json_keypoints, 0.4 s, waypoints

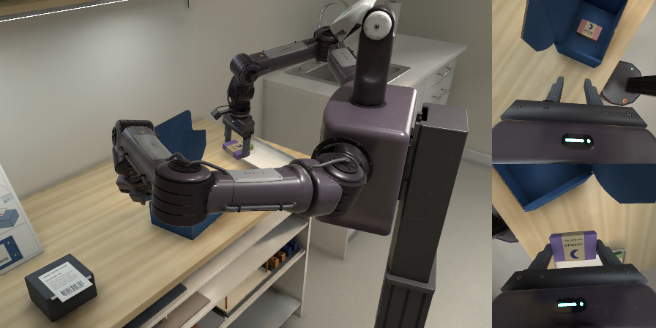R 484 -288 142, 10 -5 -99, 86 -50 11, 84. L 550 132 171, 9 -48 -88, -99 -16 -1, 40. Base. Camera -35 983 850, 31 -81 -49, -93 -36 1
{"right": {"points": [471.8, -281.2, 261.5, 439.5, -261.8, 136.4, 528.4, -313.5, 148.2]}, "left": {"points": [538.9, 188.8, 276.0, 519.9, 127.0, 170.5, 579.1, 136.5, 171.3]}, "base": [0.0, 0.0, 0.000]}

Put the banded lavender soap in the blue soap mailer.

{"right": {"points": [456.1, -127.1, 263.7, 456.9, -132.1, 133.7, 546.5, -153.5, 173.9]}, "left": {"points": [538.9, 189.5, 275.7, 519.9, 127.7, 170.3, 579.1, 137.2, 171.1]}, "base": [0.1, 0.1, 0.000]}
